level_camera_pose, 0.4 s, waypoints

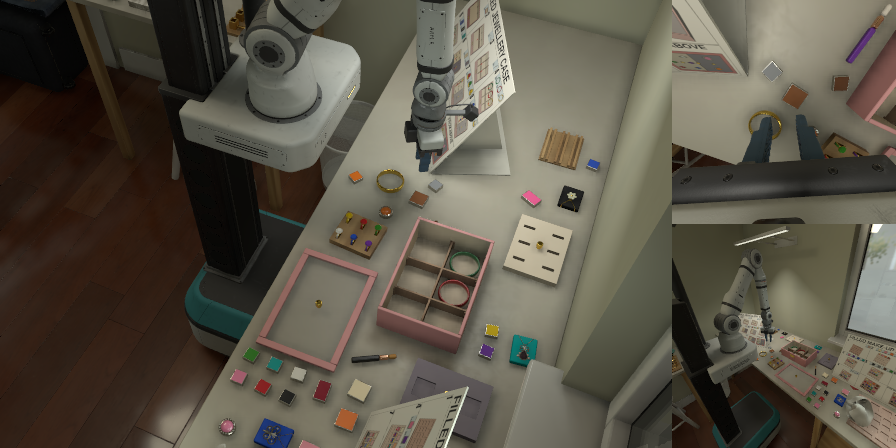R 185 1159 1042, 0 100 0, 12 0 -99, 27. Base. Camera 1279, 0 80 60, 100 0 0
R546790510500600500512500401027 B500500500

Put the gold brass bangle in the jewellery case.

B454500500
